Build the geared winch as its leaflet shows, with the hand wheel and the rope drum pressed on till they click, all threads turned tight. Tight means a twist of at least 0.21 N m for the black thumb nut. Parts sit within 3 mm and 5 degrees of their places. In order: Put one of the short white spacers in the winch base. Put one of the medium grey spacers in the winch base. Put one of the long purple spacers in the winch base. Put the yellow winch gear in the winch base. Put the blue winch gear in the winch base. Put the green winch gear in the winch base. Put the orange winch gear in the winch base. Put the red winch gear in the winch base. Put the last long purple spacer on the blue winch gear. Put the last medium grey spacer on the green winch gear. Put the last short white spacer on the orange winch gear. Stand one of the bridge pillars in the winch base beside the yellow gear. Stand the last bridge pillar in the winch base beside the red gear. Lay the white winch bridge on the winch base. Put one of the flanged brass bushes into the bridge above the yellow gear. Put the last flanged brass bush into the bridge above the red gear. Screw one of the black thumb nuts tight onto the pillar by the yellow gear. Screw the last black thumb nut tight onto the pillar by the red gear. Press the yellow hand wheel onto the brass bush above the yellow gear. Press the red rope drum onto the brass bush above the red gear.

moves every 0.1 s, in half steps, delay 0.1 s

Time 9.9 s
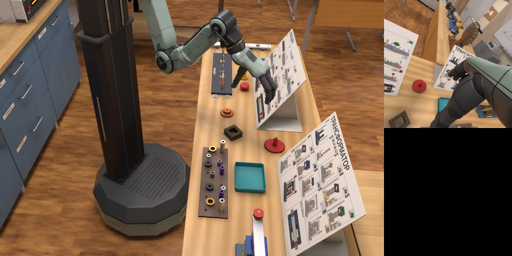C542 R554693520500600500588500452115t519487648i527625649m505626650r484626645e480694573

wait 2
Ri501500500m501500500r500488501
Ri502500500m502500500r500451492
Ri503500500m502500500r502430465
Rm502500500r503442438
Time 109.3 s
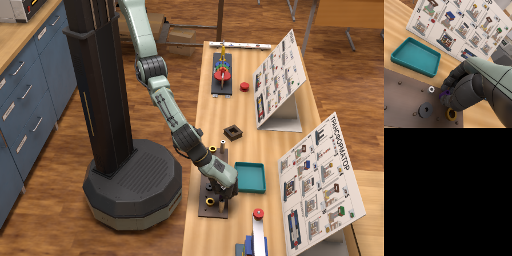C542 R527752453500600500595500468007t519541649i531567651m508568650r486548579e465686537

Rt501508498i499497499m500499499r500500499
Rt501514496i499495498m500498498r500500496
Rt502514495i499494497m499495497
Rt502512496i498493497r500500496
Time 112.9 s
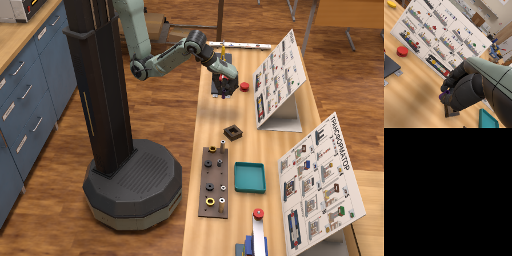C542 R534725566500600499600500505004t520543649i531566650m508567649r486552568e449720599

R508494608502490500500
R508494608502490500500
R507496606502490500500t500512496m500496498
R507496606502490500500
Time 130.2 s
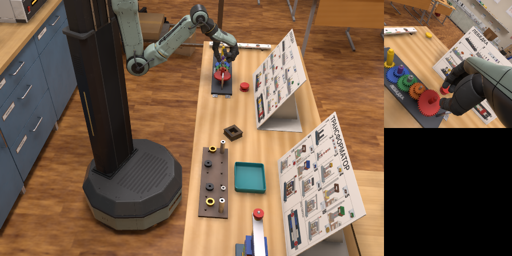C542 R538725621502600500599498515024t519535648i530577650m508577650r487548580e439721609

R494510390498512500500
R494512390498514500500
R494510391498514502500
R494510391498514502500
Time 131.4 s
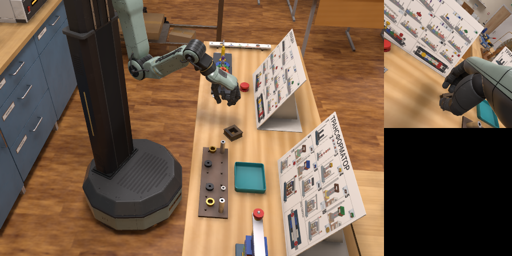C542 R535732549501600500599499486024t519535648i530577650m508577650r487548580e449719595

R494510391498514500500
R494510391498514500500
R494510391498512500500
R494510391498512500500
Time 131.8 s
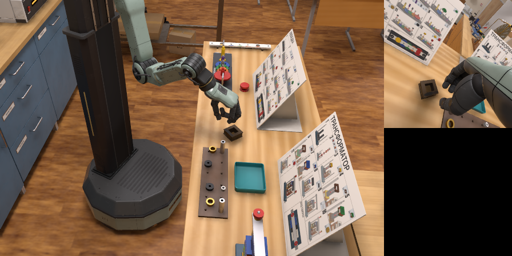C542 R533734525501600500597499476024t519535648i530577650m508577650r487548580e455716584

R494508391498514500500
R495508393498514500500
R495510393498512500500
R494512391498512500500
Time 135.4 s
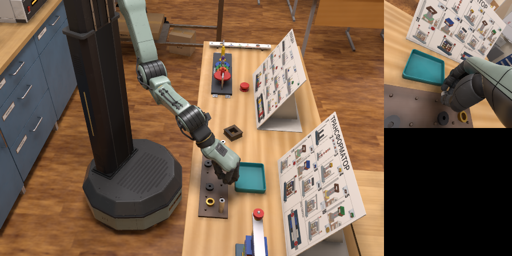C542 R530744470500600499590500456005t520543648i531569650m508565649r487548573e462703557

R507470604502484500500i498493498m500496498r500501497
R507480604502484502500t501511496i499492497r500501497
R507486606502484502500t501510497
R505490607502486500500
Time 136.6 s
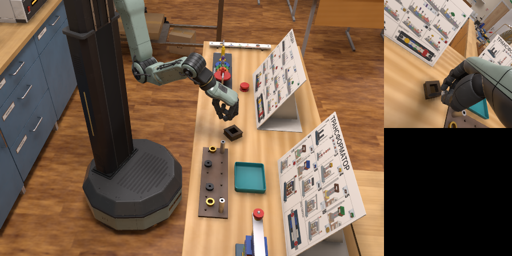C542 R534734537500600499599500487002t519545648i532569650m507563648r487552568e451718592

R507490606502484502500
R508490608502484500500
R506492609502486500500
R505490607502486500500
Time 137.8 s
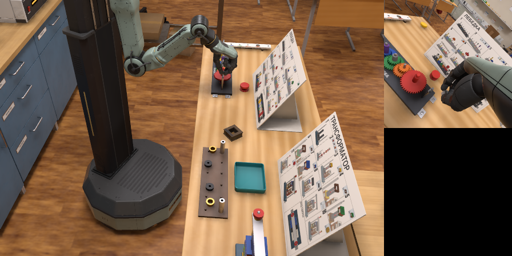C542 R538728611500600499597501522000t519546647i531569650m507561648r487552568e441721608

R507502606504486499500i497489496m501503502
R507516604504484499500
R505528594502486500500
R503540568502490500500t503509497m500498499
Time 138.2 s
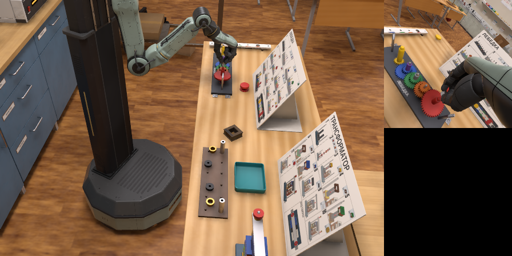C542 R539730634500600499595501533001t519545647i530568650m508563649r487552568e442721610

R502546538502492500500
R500532514
hold
Rt503508498m499500500r500500499
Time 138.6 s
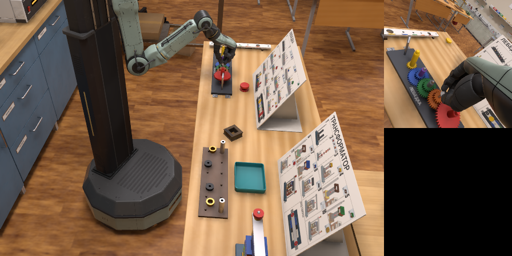C542 R539737641500600499593501537001t519545647i530568650m509563649r487552568e440721610

Rt502506499i499492497
R502502502502500500500
R502504500
R502506498t503507498
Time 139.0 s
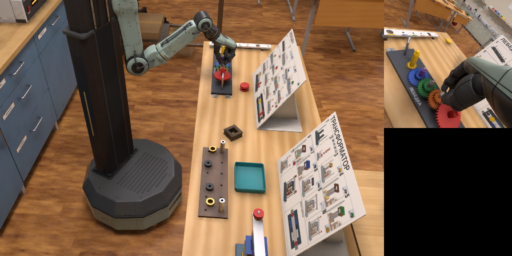C542 R539737642500600500593500537002t519544648i531568650m508563649r487552567e440721610

R500508498
R500512500
R500514500t503509497i498492497
R500500500500500500500t503511497m501500501
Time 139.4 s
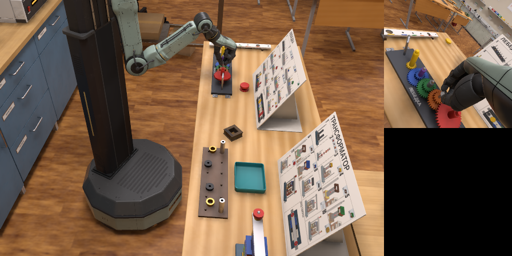C542 R540738641501600500593499537002t519544648i531567650m507562648r487552567e439721609

Ri498491497
R500502500t503511497
hold
Rm500499500
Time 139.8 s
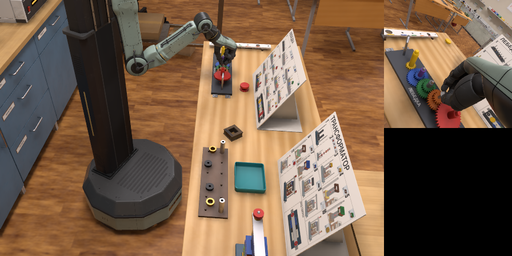C542 R540737641501600500593499537001t519545648i531568650m508563650r487552567e439721609

hold
hold
R498498500
hold
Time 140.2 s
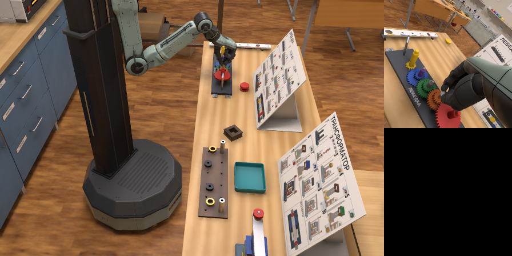C542 R540737641501600500593499537001t519545648i531568650m508563650r487552567e439721609

R498502500
R498506500t503506498i499492497m500501500
R496510499t503507498
R496514501498500502500t503509498i498491497m500499500
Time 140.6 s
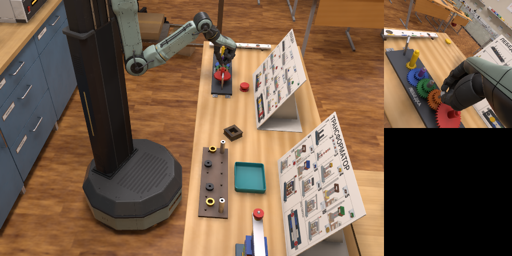C542 R540737641501600500593499537001t519545648i531568650m508562649r487552567e438721609

R500500500500500500500t503511496i498490496
R500500500500500502500
R500502500t503512496i498489496
Rm500499500
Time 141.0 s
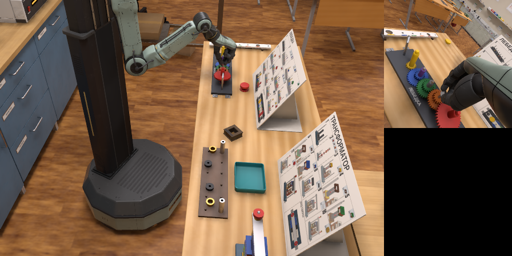C542 R540737641501600500593499537000t520545648i531567650m508562649r487552567e439721609

hold
hold
hold
R498500500
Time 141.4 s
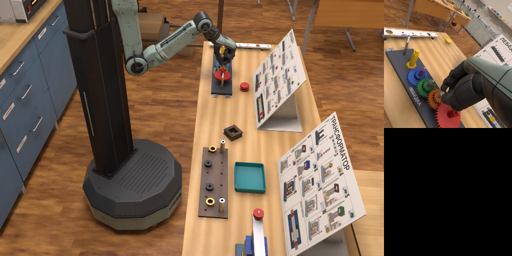C542 R539737641500600500593500537000t520545648i532567650m508561649r487552567e439721609

R498496500
R498500500
R498506500t503507498i497491497m500501500
R496510499
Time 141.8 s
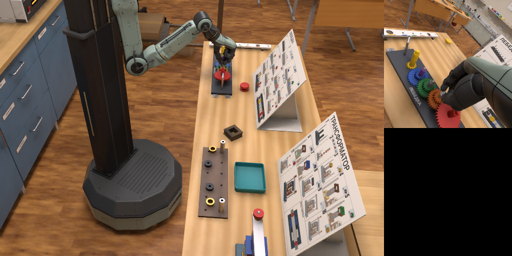C542 R539737641500600500593500537000t519546648i532567650m508561650r487552567e439721609

R498512498t504508498
R502500500t504510498m500501501
R500500500t504511497
Ri498489496
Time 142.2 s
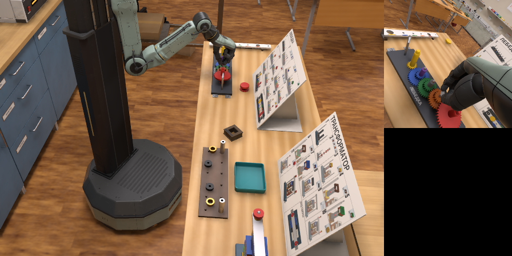C542 R539737641500600500593499537000t520545648i531568650m508562649r487552567e439721609

hold
hold
hold
R500502498i497489496m500499500
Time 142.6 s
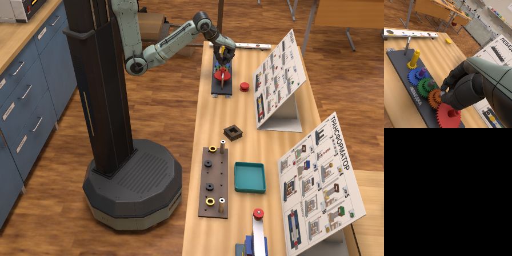C542 R539737641500600500593499537000t520546648i532567650m508562650r487552567e439721609

R500498498
R500496500
R500500500t504509497i497490496m500501500
R500508500t503507498i498491497
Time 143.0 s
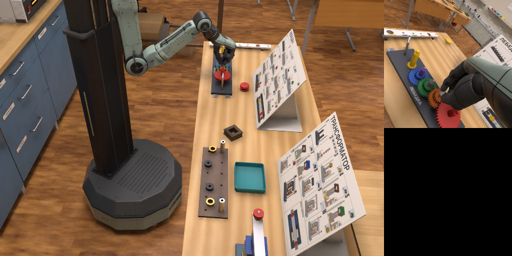C542 R539737641500600500593500537000t520546648i531567650m508561650r487552567e439721609

R502512500
R500500500t504509498
Rt504510497
hold
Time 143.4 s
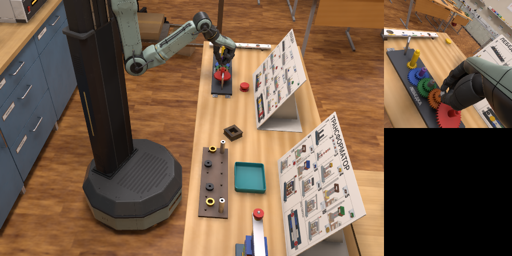C542 R539737641500600500593500537000t520545649i532567650m508562649r487552567e439721609

Rt503510497i497490496m500499500
Ri497489496
hold
Rt504511497
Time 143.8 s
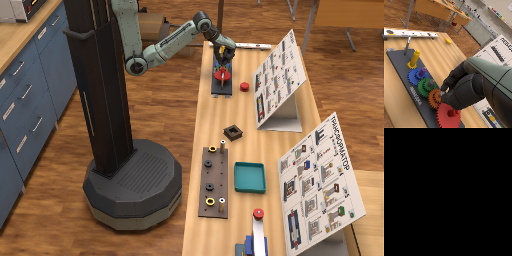C542 R539737641500600500593500537000t520545648i531567650m508562650r487552567e439721609

R500498500t504512496m500498500
R500496498
R502498500t503509497i498490496m500499499
R502504500t503508498i498491497
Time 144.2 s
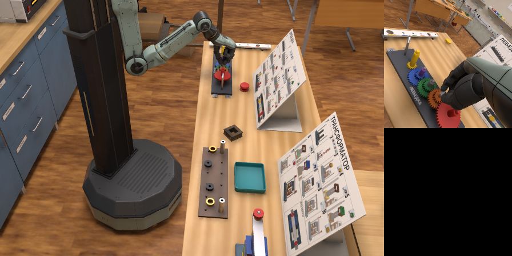C542 R539736641500600500593500537000t520546648i531567650m508561650r487552567e439721609

R502510500m500501500
R500512500
R500500500t504511497i498490497
Rt504512496i498490496m500501501
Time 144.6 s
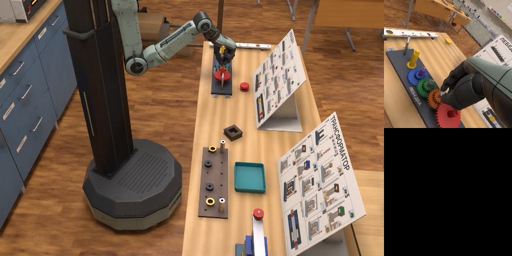C542 R539737641501600500593499537000t520545649i531567650m508561649r487552567e439721609

Rm500499500
Ri497489496
hold
hold
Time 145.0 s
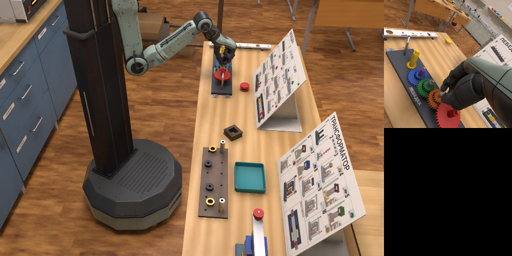C542 R539737641500600500593500537000t520545648i531567650m508561650r487552567e439721609

R509490507498500498500
R519482517497500494500t503512496
R534494533496500490500t503508498i498491497m501500500
R546518543496500487500
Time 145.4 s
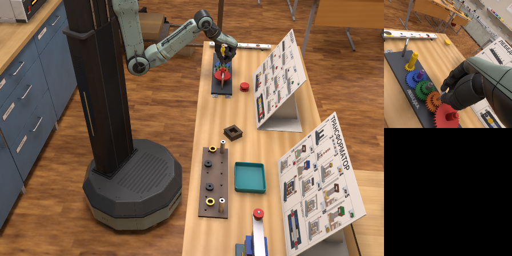C542 R542735644503600499593498537000t520546648i531567651m508561650r487552567e443721611

R550530546495500485500i497490496
R552534548495500483500t503510497m500499499
R550536546495500483500t503512496i497489496
R550538546495500483500
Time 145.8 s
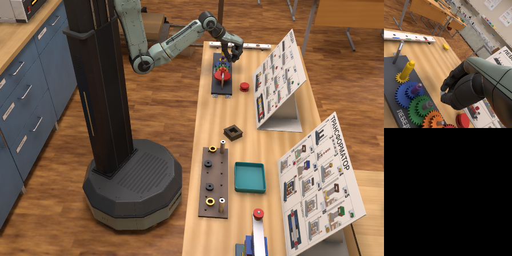C542 R553740652512599495592490537000t520545649i531567651m509561650r487552567e445721612

R548540545495500483500i498489496
R546542543495498483500
R538542534495498485500
R526540524498500488500i497488495
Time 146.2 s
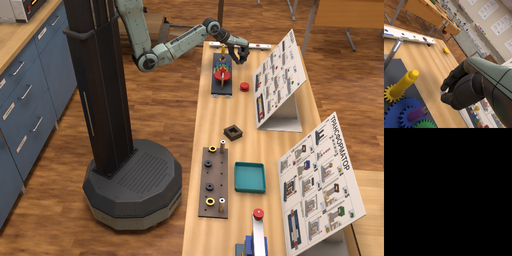C542 R564749662524597491591481538000t520546648i532568651m509562650r487552567e449720615

R512530512
R503518504
R500512498
R500510498
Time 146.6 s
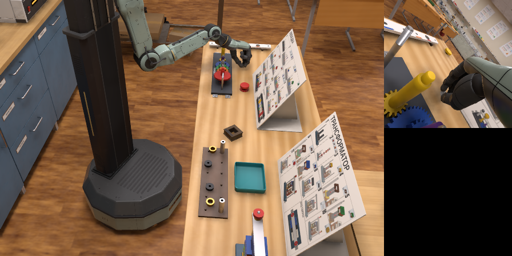C542 R568756666529595489590477538000t520546648i532567650m509562650r487552567e450720616

R500506500
R500504500t502508497i498492497
Rt501503499i499497499m500499500
Rt501500500i500501500m500501500
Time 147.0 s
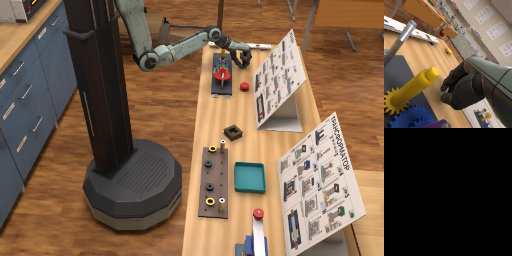C542 R568757665529595490590477538000t520545648i532567650m509561650r487552567e450720616

Rt500499500
Rm500502500
Rt500499500i500501500
Rt500497500i500503500m500505501
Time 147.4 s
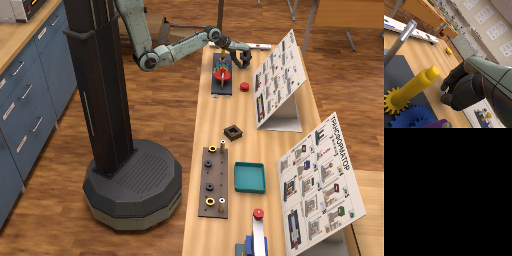C542 R568757665529595490590477538003t520544648i532569651m508562649r487552567e450720616

Rt500493500i500507499m500511500r500498504
Rt500490500i499509499m500516500r500497507
Rt500489500i499506500m500511500r500497508
Rt500490500r500499507
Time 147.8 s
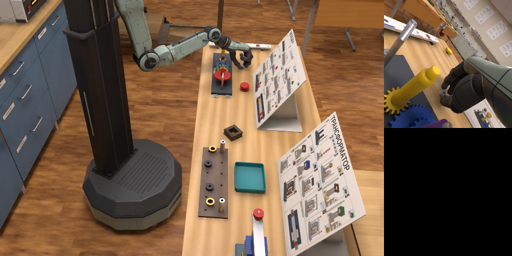C542 R568757665529595490590477538020t520538648i531577650m508576650r487549572e450720616

Rt500492501r500500505
R500500500t500493501r500500504
R500492500
R500482500t500498501i500499500m500499500
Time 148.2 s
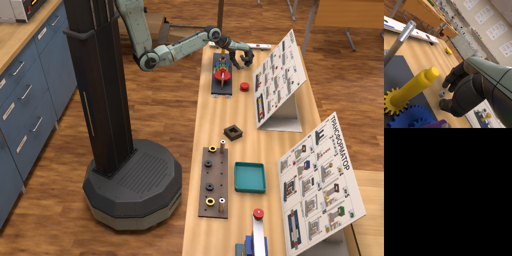C542 R568757665529595490590477538029t519530648i531578650m508578650r487548579e450720616

R502478500504500510500t500501500
R504480499508500521500t500506499i500497499m500498499r500500499
R506484499508500525500t500503500i500499500m500499500r500500501
R506486499508500527500t500505500r500500501
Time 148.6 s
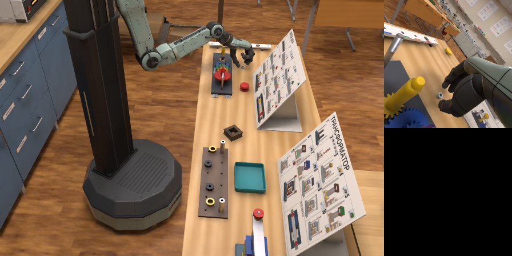C542 R568753665519598493592485537026t519532648i531576650m508577649r487548579e456719618

R506484501508500527500t500503500i500499500m500499500r500500499
R506484499508500523500t500501500i500501500m500501500r500500499
R502490500507500515500t500501500i500501500m500501500
Rr500500501
